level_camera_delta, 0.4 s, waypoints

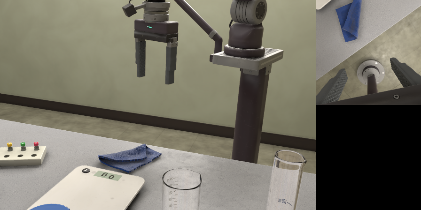R -2 221 885, 1 100 1, -75 0 66, 91. Camera 1175, 1 32 95, 100 -3 0

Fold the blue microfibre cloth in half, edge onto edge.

R443594399499549501443
